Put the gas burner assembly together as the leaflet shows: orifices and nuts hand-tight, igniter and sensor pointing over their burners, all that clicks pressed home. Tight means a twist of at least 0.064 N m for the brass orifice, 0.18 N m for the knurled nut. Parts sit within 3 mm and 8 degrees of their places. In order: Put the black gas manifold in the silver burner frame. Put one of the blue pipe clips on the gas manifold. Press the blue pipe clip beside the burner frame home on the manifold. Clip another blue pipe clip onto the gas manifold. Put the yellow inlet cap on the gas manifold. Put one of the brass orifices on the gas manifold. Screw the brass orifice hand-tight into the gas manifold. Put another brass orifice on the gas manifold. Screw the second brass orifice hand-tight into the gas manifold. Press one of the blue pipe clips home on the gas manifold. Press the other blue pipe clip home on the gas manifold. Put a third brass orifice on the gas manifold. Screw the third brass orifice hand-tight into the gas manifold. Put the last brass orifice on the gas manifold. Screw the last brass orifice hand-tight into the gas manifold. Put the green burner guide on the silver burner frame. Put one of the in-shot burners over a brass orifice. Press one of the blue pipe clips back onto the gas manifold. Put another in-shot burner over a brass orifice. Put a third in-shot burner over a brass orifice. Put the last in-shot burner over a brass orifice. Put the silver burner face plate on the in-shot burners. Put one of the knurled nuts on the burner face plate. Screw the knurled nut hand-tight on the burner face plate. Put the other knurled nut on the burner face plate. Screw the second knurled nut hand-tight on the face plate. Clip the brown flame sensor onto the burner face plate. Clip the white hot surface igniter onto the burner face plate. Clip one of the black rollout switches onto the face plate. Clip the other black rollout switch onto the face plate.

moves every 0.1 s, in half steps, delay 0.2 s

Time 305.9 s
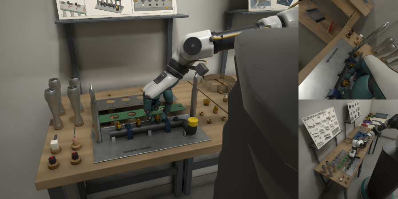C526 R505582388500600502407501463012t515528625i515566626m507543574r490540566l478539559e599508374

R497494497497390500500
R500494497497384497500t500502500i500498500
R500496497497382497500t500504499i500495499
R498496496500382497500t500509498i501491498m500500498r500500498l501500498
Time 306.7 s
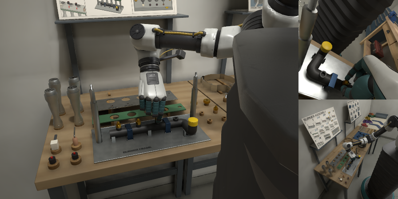C526 R504582388498600500517500401006t515532624i515561625m507544573r490540566l479539559e564521370

Rt500499500
R501496499501502499500t500503499i500498499
R499498499500510500500t501507498i501493498m500500499r500500499l500500499
R499498499500524500500t500505500i500496500m499500500r500500499
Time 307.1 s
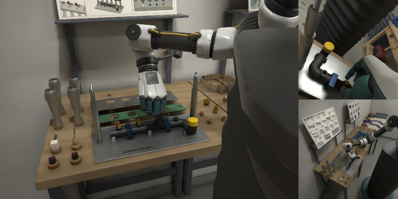C526 R505582388500600500520500402008t515530625i516563626m507543574r490540566l478539560e561521369

R499498499500562500500t500503500i500498500m500500499
R501498499501596501500t500506498i500495498m500500497r500500498l501500498
R501498499501618501500t501510497i501491497r500500497l501500497
R501496499499620501500t502509497m500500497r500500497
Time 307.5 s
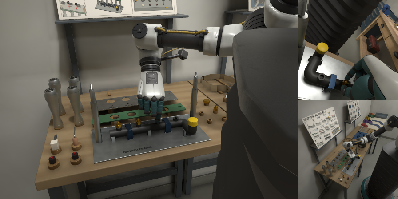C526 R504582388500600500494500400003t515533624i516560625m506543574r490540565l478539559e565520371

R500496497499612501500t502509498i501490497m500500497r500500497l501500498
R500496497500604503500m500500497r500500497l501501498
R500498497501596501500i502490497m500500497r500500497l500500498
R500498497501592501500m500500497r500500497l500500498
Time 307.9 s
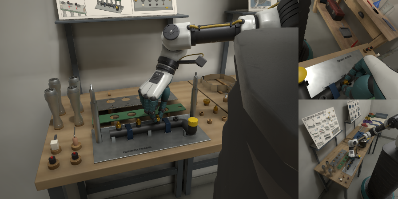C526 R504582389501600500426501432002t514534624i516559625m506544570r490540562l479539556e587510377

R497496497500588503500
R497496497500588503500t503509497m500500497r500501498l500501498
R499498499501590501500
R500498497501594501500
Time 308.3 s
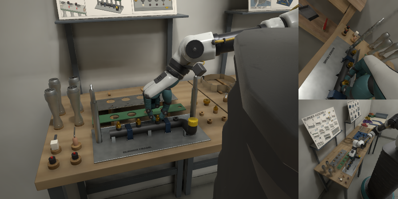C526 R504582389500600500401500486002t514534624i516559625m507544566r491540559l479540553e600509372

R497498497503600500500m500501498r499501499l500501499
R497498497501606499500
R499496499501614499500
R499496499500620500500r500501499
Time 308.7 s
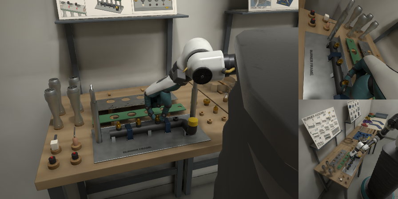C526 R505582389500600500412500548002t515534624i516559625m507544563r490541557l478541552e602519354

R499498499503622500500
R499498499501624499500
R499498499501622499500
R497496500500624497500
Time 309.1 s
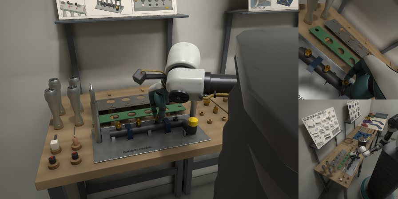C526 R505582389499600499471500596002t515534624i517558625m507545563r490542556l478542551e588531333

R497496500500624497500
R499496499500620497500t502508498i501493498
R499496499503582497500t501503499i500497499
Rt500499500i500501500
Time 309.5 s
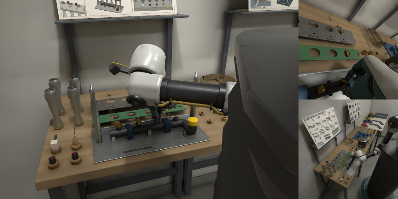C526 R505582389499600499550501587002t515534624i517558625m507545563r490542556l478542551e566536328

R499496499500506497500t501497500i500503500
R500496497t501498500
hold
hold
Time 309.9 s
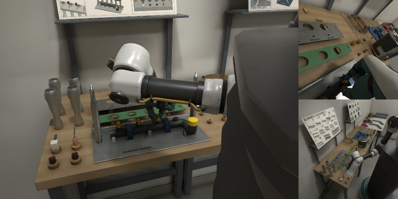C526 R505582389500600500570500571006t515531624i517560625m507545563r490542556l478542551e557535331

hold
R499498499500454500500
R499498499500408500500
R501498496500380500500i499501500m500499503r500499502l500499501
R500496497501376501500m500500504r500499504l501497503
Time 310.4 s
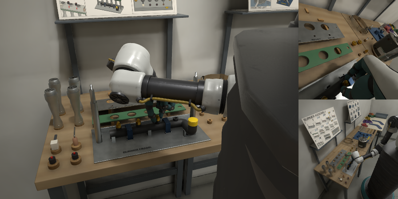C526 R504582389500600500564500577007t515531624i517561625m507545563r490542556l478542551e559535330

R500496497501376501500t500499500i499502500m500498505l500498505
R499496499501376501500m500499507r500499506l500500504
R499496499500376500500l500500503
R497496497499378501500m500501504r500499504l501499502
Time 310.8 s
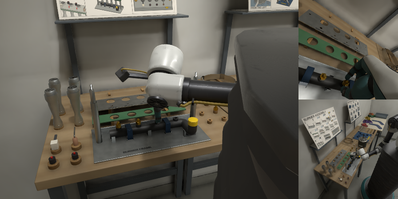C526 R505582389501600500489500599008t515531624i516563625m507544567r490541560l479539554e580534329

R497496497499382501500r500500502l501499502
R496496496500386503500m499501502r500500502
R497496497500394503500l500500501
R497496497499404501500l500501501
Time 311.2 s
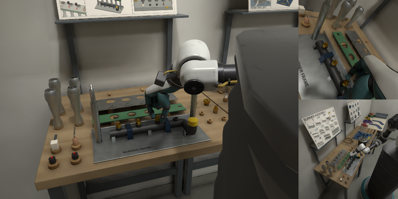C526 R505582389501600500427501568008t515530624i515564625m507543572r490540565l479539558e598525346

R497496497497410500500
R497496497499412499500
R499496499500412500500
R499496499500410500500
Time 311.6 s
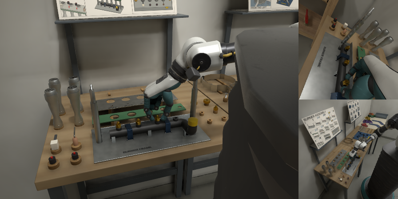C526 R505582388500600501400500499009t515530624i515564625m506544574r490540566l479539559e602512367

R497496497497406500500
R498494496497400500500
R498494496497392500500
R498496496499384499500
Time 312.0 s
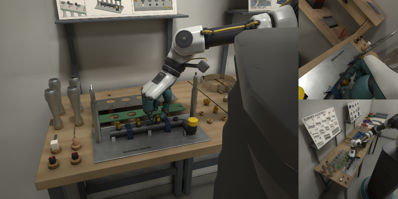C526 R505582389500600502418501443009t515530624i515564625m506544574r490540566l479539559e593508377

R498496496499376499500
R498496496499376499500t500501500i500498500
R498494496497408497500t500504500i500496500
Ri500496500
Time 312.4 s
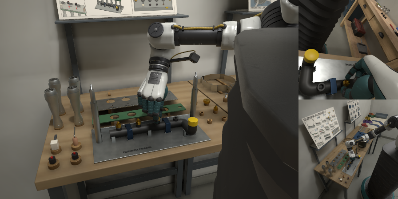C526 R505582388499600501479501402009t515530624i515564625m506544574r490540566l479539559e574517374

R501498499500522497500t500504500i500497500
R501500499501576499500t500502499i500498499
R504498498501612499500t501506498i501494498m500500497r500500497l500500498
R503496497500624500500t502508497i501492497l501500497
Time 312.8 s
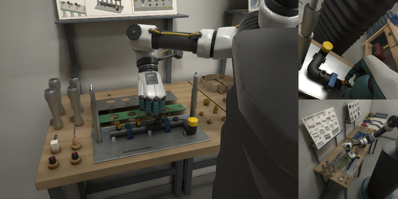C526 R504582388500600500513500401005t515532624i516560625m506544574r490540566l479539559e563521370

R501496496499620501500t503508498i501491497m500500497r500500497
R500496497499612501500t503508498m500500497r500500497l501501498
R500496497500604503500t504508498m500500497r500500497l500500498
R501496496500596503500t504509498i502490497m500500497r500500497l500500498
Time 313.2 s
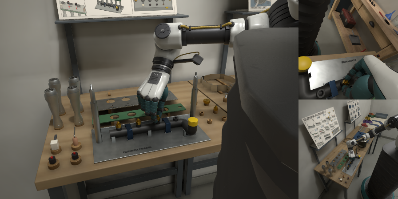C526 R504582388501600501449501414003t513533623i516560625m506544572r490540564l479539557e584512377

R501496496500592503500m500500497r500500497l500500498
R500496494500590503500
R500496494501590501500m500500497r500501498l500501498
R498496496500590500500
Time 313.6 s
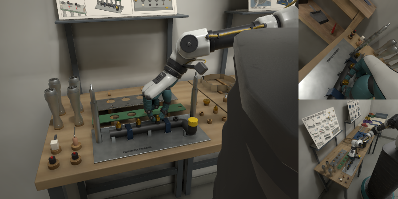C526 R504582389501600500404501471003t514534624i516560625m506545568r490540560l479540554e598508374

R498498496500594500500m500500497r500501498l500501498
R498498496501600501500
R498496496501608501500
R497498497500618500500r499501499l500501499
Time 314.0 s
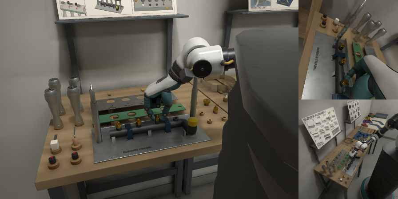C526 R505582389501600500403501523003t514534624i516560625m506545565r490541558l479541552e602518357

R497498497500624500500
R497496497501624499500
R497496497501624499500t504509498i501490497r500502500
R496498499501624499500
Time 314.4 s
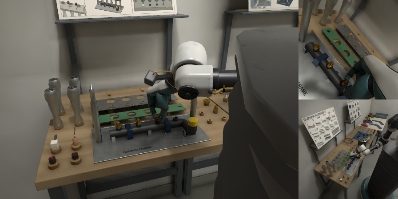C526 R505582389500600499452501587003t514534624i516559625m506545563r490542556l478542551e591530336

R496498499501626499500t504510497
R496496499501624499500
R496496499501602499500t502506498i501495498
R497496500501558499500t499500500i500499500
